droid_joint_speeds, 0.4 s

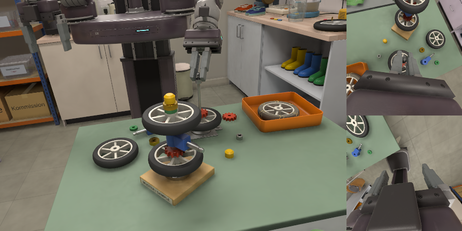R joints -6 6 18 123 0 33 7, 349 -156 261, 0 0 -100, 0 -100 0, 94. L joints 30 -2 63 111 131 35 8, 393 267 172, 63 -14 -76, -22 -97 0, 16. Torso joints 781. Camera 1057 308 394, -88 -16 -45, -13 99 -9

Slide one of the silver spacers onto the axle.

[0.00, 0.00, 0.00, 0.00, 0.00, 0.00, 0.00, 0.00, 0.00, 0.04, 0.06, -0.06, 0.04, 0.02, -0.05, 0.90, 0.000]
